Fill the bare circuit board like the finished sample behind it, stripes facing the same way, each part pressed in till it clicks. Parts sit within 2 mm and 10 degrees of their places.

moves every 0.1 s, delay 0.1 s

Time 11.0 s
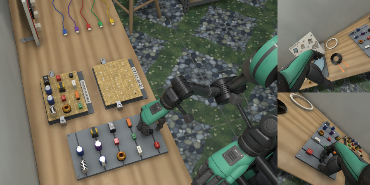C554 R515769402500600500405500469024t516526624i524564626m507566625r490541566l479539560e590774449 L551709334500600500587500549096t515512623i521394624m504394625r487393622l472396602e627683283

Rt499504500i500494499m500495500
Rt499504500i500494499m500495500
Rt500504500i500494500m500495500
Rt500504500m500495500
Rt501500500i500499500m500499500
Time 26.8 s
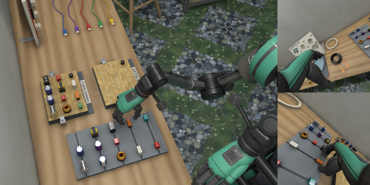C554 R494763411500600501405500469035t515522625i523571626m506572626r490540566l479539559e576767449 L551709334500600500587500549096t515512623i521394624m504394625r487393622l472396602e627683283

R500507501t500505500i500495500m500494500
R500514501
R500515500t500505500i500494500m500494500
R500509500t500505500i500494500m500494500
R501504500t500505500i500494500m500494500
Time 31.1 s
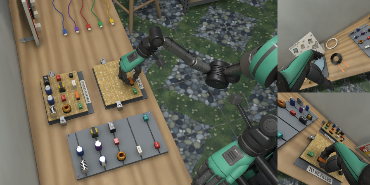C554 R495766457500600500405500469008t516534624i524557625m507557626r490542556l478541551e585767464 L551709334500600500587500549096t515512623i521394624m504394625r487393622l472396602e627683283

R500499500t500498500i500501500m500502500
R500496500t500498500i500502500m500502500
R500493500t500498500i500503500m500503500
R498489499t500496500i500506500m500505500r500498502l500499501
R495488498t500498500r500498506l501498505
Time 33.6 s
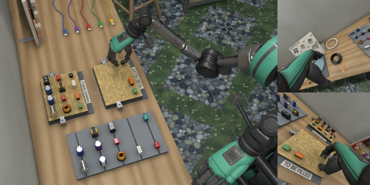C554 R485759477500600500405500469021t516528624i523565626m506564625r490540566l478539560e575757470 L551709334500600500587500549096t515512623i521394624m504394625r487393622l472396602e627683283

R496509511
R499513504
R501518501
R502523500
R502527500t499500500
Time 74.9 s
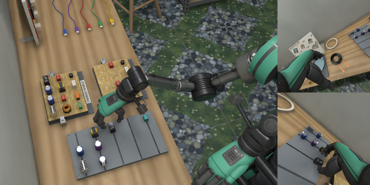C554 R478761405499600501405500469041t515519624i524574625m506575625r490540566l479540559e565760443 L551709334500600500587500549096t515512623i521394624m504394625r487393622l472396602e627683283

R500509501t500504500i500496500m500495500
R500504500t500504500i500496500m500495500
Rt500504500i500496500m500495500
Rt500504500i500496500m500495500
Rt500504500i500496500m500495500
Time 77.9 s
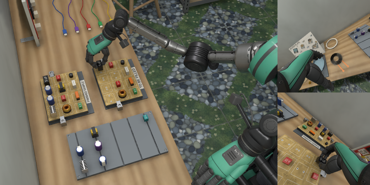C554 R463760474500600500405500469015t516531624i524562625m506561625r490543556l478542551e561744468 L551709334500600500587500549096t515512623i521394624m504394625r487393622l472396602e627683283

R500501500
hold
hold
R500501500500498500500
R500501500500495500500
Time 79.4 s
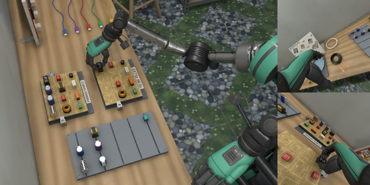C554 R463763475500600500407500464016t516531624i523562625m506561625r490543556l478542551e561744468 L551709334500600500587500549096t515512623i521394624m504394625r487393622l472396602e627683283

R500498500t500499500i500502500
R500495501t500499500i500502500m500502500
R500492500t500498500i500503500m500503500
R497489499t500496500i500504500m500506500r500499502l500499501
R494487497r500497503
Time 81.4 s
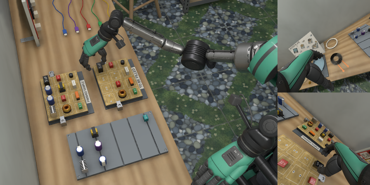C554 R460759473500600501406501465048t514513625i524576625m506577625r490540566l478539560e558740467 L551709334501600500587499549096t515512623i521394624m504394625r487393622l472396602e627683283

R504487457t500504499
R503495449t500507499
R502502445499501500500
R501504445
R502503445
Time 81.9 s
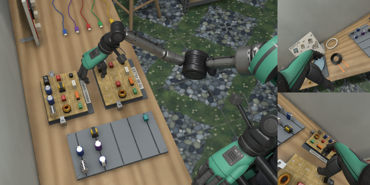C554 R461755449499600501406499466046t515516625i524577625m506577625r490540566l478539560e558746459 L551709334500600500587500549096t515512623i521394624m504394625r487393622l472396602e627683283

R503502445
R503502445500501500500
R502503446
R502504446
R503504447
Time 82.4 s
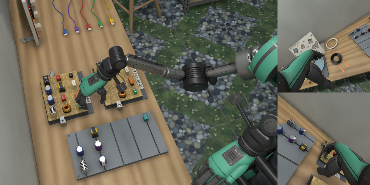C554 R462756421499600501405499468046t515516625i524577625m506577625r490540566l478539560e556749447 L551709334500600500587500549096t515512623i521394624m504394625r487393622l472396602e627683283

R503504454499501499500
R502505463
R501506476500501500500
R501507487
hold
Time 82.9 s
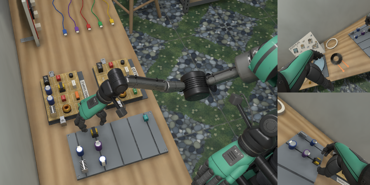C554 R463759401500600501405500469046t515516625i524577625m506577625r490540566l478539560e555750436 L551709334500600500587500549096t515512623i521394624m504394625r487393622l472396602e627683283

R500502500
hold
R500500500
R500501500t500503500i500498500m500497500
R500509500t500505500i500496500m500495500
R501516500i500496500m500495500
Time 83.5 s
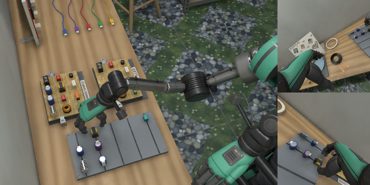C554 R463760401500600501405500469045t515517625i524577625m506576625r490540566l478539560e556750436 L551709334500600500587500549096t515512623i521394624m504394625r487393622l472396602e627683283

R501516500t500505500i500496500m500495500
R500511500t500505500i500496500m500495500
R500505500t500505500i500496500m500495500
Rt500505500i500496500m500495500
Rt500505500i500496500m500495500
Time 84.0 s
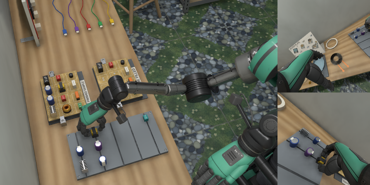C554 R462766401500600501405500469030t515524625i524570625m506568625r490540566l478539560e558752436 L551709334500600500587500549096t515512623i521394624m504394625r487393622l472396602e627683283

Rt500505500i500496500m500494500
Rt500505500i500496501m500494500
Rt500500499i500496500m500500499
Rt500503499i500499500m500497499
Rt500509498i500498499m500494498l501500499
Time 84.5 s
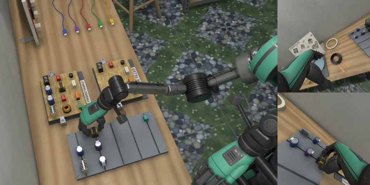C554 R462766401499600501405500469022t515528625i524565626m507564626r490540566l478539560e558752436 L551709334500600500587500549096t515512623i521394624m504394625r487393622l472396602e627683283

Rt501515496i499496498m499492497r500500497l501500497
Rt501517495i499493498m499490496
Rr500500497l501500497
R500498500r500500497l500500498
R500492500l500500498
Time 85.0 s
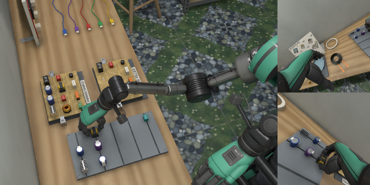C554 R463766401499600501405500469019t515530624i524564625m506563626r490540563l479539556e558752436 L551709334500600500587500549096t515512623i521394624m504394625r487393622l472396602e627683283

R501484502r500500497l500500498
R502473507
R504466516r500501497l500501498
R508469532
R511479547
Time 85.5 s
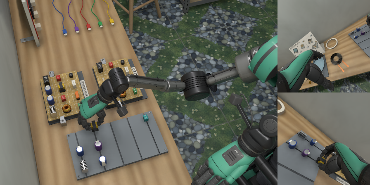C554 R463757404499600501405500469019t515530624i524564625m506563626r491540559l479540553e556750438 L551709334500600500587500549096t515512623i521394624m504394625r487393622l472396602e627683283

R513491556r499501499l500501498
R514499557
R514502557
R514502557r500501499
R514501557e513505523
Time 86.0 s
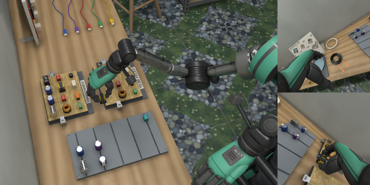C554 R470752431499600500405499469019t515530624i524564625m506563626r490541557l478541551e560752452 L551709334500600500587500549096t515512623i521394624m504394625r487393622l472396602e627683283

R514502556
R514505555
R513509552
R510514541
R506518528
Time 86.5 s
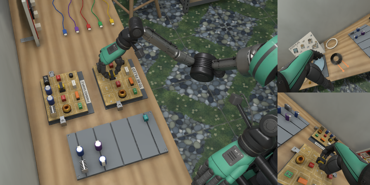C554 R478755459499600500405499469019t515530624i524564625m506563626r490542556l478541551e568755464 L551709334500600500587500549096t515512623i521394624m504394625r487393622l472396602e627683283

R503517514
R501512504
hold
hold
hold
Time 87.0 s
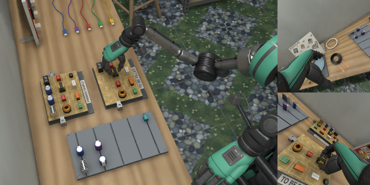C554 R479762467500600500405500469019t515530624i524564625m506563626r490542556l478541551e572757466 L551709334500600500587500549096t515512623i521394624m504394625r487393622l472396602e627683283

R500500500
hold
R501500500500498500500
R501501500500496500500
R500502500500496500500
R500503500
R500504500
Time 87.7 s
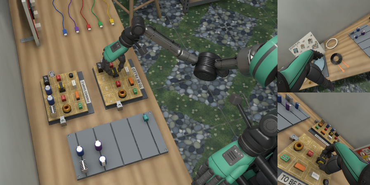C554 R479762467500600500406500465019t515530624i524564625m506563626r490542556l478541551e572757466 L551709334500600500587500549096t515512623i521394624m504394625r487393622l472396602e627683283

R501504500
R500503500
hold
R500500500
hold
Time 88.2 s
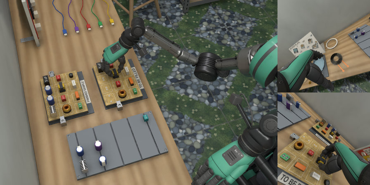C554 R479764467500600500407500464019t515530624i524564625m506563626r490542556l478541551e572758466 L551709334500600500587500549096t515512623i521394624m504394625r487393622l472396602e627683283

Rt500511497i499494498m500493497r500501500
Rt500504499i500498499m500498499
R500501500t500499500i500501500m500501500r500499500
R500500500t500499500i500502500r500499500
R501499500t500499500i500502500m500502500
R501496500t500498500i500503500m500503500
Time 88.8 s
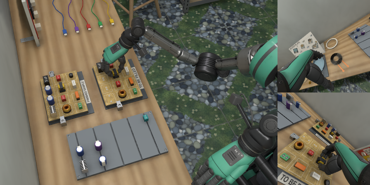C554 R479764467500600501407500465023t515527625i524565625m506564626r490542556l478541551e573758466 L551709334500600500587500549096t515512623i521394624m504394625r487393622l472396602e627683283

R500492500t500495500i500505500m500507500r500500501l500499501
R497487498t500496500i500504500m500505500r500498503l501498503
R493485497t500498500i500502500r500499506l500499505
R489489496m500500499r500499504l500499503
R487497495r500500503l500500502
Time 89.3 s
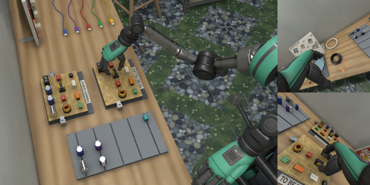C554 R478760466500600500407500465033t515523625i524570625m506571626r490540560l479540554e570755467 L551709334500600500587500549096t515512623i521394624m504394625r487393622l472396602e627683283

R491506496r500500502l500500502
R497512499r500500502
R502518500r500500502
R503524501r500500502l501500502
R501525501r500500502
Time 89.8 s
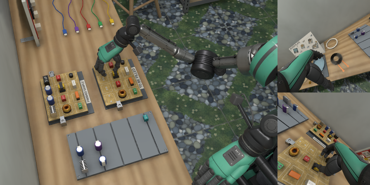C554 R475760465499600501406499465032t515524624i524570625m506570625r490540564l478540557e568754466 L552708333500600500587500549096t515512623i521394624m504394625r487393622l472396602e627683283

hold
Rt501494502l500500501
Rt501493502
R498521499t501488502i500504500m500504500
R500506499500500500500t501483502i500507500m500507500
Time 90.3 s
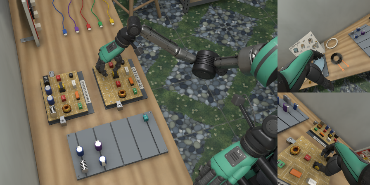C554 R475761465499600501406500465028t515527623i524570625m506570625r490540566l479539559e569754466 L553709333500600500587500549096t515512623i521394624m504394625r487393622l472396602e627683283

R501491498t501481503
R501482487500497502500t502481502
R501476474499492502500t500499500
R502485459500487501500t499506499
R499494451500484500500
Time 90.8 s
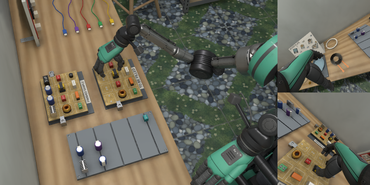C554 R475755460499600501408500460053t516509625i524577625m506577625r490540566l479539559e567753466 L551708334500600500587500549096t515512623i521394624m504394625r487393622l472396602e627683283

R498500447499482500500t500504500e489499480
R498501447499481500500
R498501447499482500500
R499501447500482500500
R499501446499482500500
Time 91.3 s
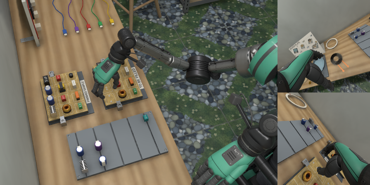C554 R474754433499600501425500434046t515516624i524577625m506577625r490540566l479539559e561751456 L551709334500600500587500549096t515512623i521394624m504394625r487393622l472396602e627683283

R499501446499482499500
R498501447499482499500
R498501447500481500500
R499501447500481500500
R499501447499482500500
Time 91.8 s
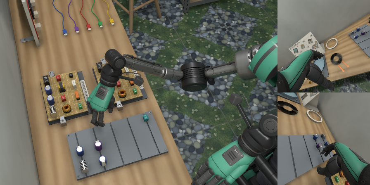C554 R473755405500600501451501413046t515516625i524577625m506577625r490540566l479539559e554746444 L551709334500600500587500549096t515512623i521394624m504394625r487393622l472396602e627683283

R499501447499482500500
R499502448499482500500
R499503455500484500500
R499504465500486500500
R499505478499490501500
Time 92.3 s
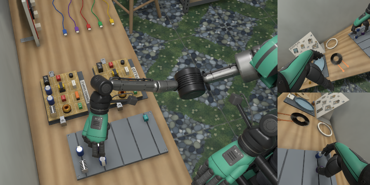C554 R473756378500600501481501402046t515516625i524577625m506577625r490540566l479539559e548735428 L551709334500600500587500549096t515512623i521394624m504394625r487393622l472396602e627683283

R500506488499494501500
R500504495500497500500
R500501499500499500500
hold
hold
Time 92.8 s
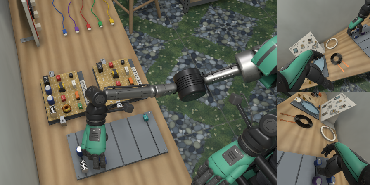C554 R472758372500600501492501400046t515516625i524577625m506577625r490540566l479539559e547730423 L551709334500600500587500549096t515512623i521394624m504394625r487393622l472396602e627683283

R500509502t500503500i500497500m500498500
R500518503t500505500i500495500m500495500
R500518502
R500511501t500505500i500495500m500495500
R500505500t500504500i500495500m500495500
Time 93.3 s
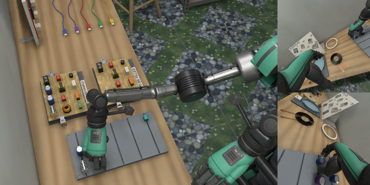C554 R472763372500600501492501400038t515520625i524573625m506573625r490540566l479539559e547732423 L551709334500600500587500549096t515512623i521394624m504394625r487393622l472396602e627683283

Rt500504500i500495500m500495500
Rt500505500i500495500m500495500
Rt500505500i500495500m500495500
Rt500505500i500495500m500495500
Rt500505500i500495500m500495500
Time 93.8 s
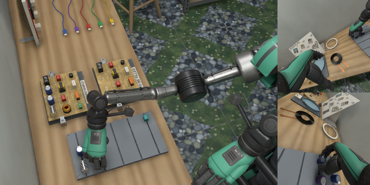C554 R472765372500600500492500400024t515527625i524565625m506566625r490540566l479539559e548733423 L551709334500600500587500549096t515512623i521394624m504394625r487393622l472396602e627683283

Rt499500500i500495500m500498500
Rt500504498i499499499m500499499
Rt501511497i499498499m500497498r500500498l500500499
Rt502515496i499496498m500495498r500500497l501500497
Rt501510498m500496499
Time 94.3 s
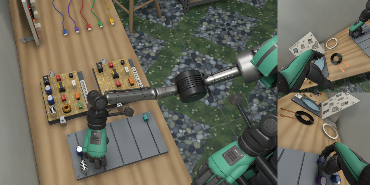C554 R472765372500600500492500400019t515529624i524563625m506563625r490540565l479539559e548733423 L551709334500600500587500549096t515512623i521394624m504394625r487393622l472396602e627683283

R501499500m500495499r500500497l501501497
R500495500m500495498r500500497
R500490501500501500500l500500498
R500482503500507500500r500500497l500500498
R501476506500516500500
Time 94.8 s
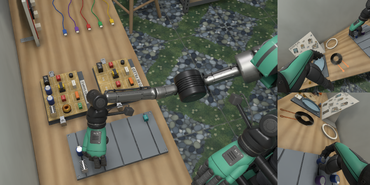C554 R472763372500600500492500400018t515529624i524562625m507563625r491540561l479540555e547732423 L551709334500600500587500549096t515512623i521394624m504394625r487393622l472396602e627683283

R501476515500526500500t501510497r500501497l500501498
R501481525500533500500t501512497i499495499m499494498l500501498
R500488532500537500500t501513496i499494498e513529520
R500493534500537500500t501514496m499493497r499501499l500501499
R500498535500537500500
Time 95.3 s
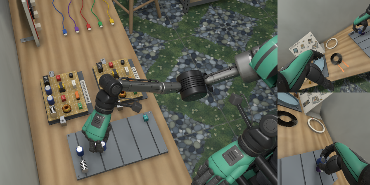C554 R472753382499600500447500415018t515530624i524562625m506563625r491541557l479541552e552743432 L551709334500600500587500549096t515512623i521394624m504394625r487393622l472396602e627683283

R500500535500538500500r499502499
R500501535500538500500
R500501536501538499500
R499502535501537499500
R499502535501537500500
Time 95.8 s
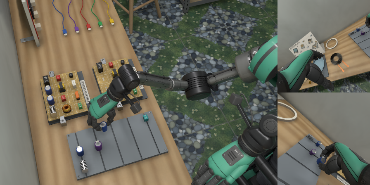C554 R472753400499600500405499467018t515530624i524562625m506563625r490543556l478542551e558753439 L551709334500600500587500549096t515512623i521394624m504394625r487393622l472396602e627683283

R499502535501538500500
R499502536501538500500
R499502536501538499500
R499503536501538499500
R499502535500537500500
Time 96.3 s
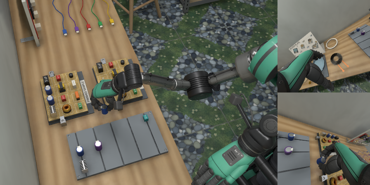C554 R472754419499600500406499534018t515530624i524562625m506563625r490543556l478542551e559754441 L551709334500600500587500549096t515512623i521394624m504394625r487393622l472396602e627683283

R499502535501537500500
R499502536501538499500
R499503536501538499500
R500503535500538499500
R499504534500537500500e488484487
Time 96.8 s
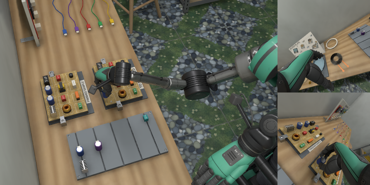C554 R472755438499600500448500585018t515530624i524562625m506563625r490543556l478542551e556750438 L551709334500600500587500549096t515512623i521394624m504394625r487393622l472396602e627683283

R499505529501534500500e489484480
R500506520501529499500e490483478
R500506510501521499500e492485482
R500506503500514500500e495489488
R500504500500507500500
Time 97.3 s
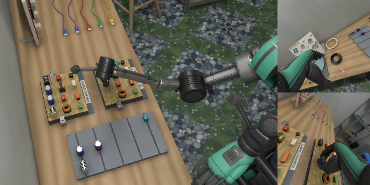C554 R472758451500600500501500600018t515530624i524562625m506563625r490543556l478542551e551742430 L551709334500600500587500549096t515512623i521394624m504394625r487393622l472396602e627683283

hold
hold
hold
R500503498500499500500
R500506498500498500500e503504495
R500506499500498500500e503504493
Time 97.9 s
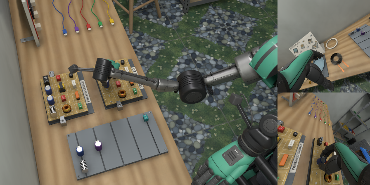C554 R471759451500600500507500600018t515530624i524562625m506563625r490543556l478542551e550741429 L551709334500600500587500549096t515512623i521394624m504394625r487393622l472396602e627683283

R501504500e502503494
R501504500e502502495
R500504500e502501495
R500503500t500513496i499493498
hold
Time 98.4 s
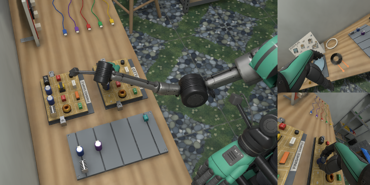C554 R471762450500600500505500600018t515530624i524562625m506563625r490543556l478542551e552742426 L551709334500600500587500549096t515512623i521394624m504394625r487393622l472396602e627683283

hold
Rt500507498i499497499m500497499
R500501500t501500500i500501500m500499500e501500496
R500500500t500499500m500501500e501500494
R501499500t500499500i500502500m500502500e500499494
